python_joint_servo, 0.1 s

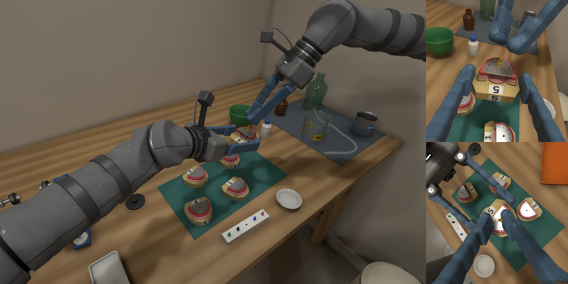R joints 82 31 -79 99 -108 76 -26, 550 26 219, 10 56 -82, 95 -31 -10, 13. L joints 54 54 -70 111 -89 29 -42, 545 55 163, 35 -85 -39, -93 -37 0, 67. Camera 141 283 508, 74 -27 -62, -34 -94 0
right.servo_j([1.438, 0.544, -1.373, 1.727, -1.890, 1.328, -0.456])
right.gripper.move(0.013)
left.servo_j([0.942, 0.939, -1.223, 1.941, -1.545, 0.503, -0.734])
left.gripper.move(0.067)

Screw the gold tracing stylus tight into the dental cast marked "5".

right.servo_j([1.584, 0.422, -1.488, 1.640, -1.942, 1.516, -0.416])
left.servo_j([0.941, 0.940, -1.222, 1.942, -1.542, 0.502, -0.736])
left.gripper.move(0.057)
